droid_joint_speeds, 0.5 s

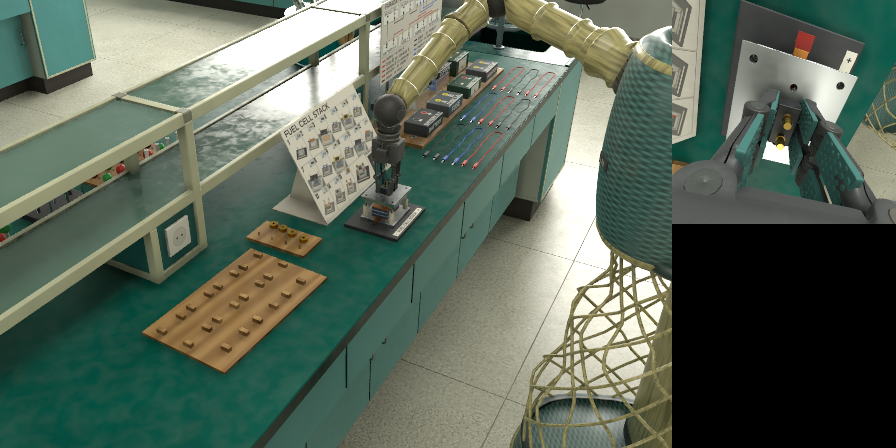R joints 109 52 49 109 93 62 -13, 690 -299 942, 0 0 -100, -91 41 0, 22. Torso joints 759. Base. Camera 674 1484 1934, 8 -84 -53, -100 -9 0

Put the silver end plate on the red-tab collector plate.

[-0.04, -0.01, -0.02, -0.02, -0.03, -0.05, 0.00, 1.00, 0.000, 0.000, 0.000, 0.000]
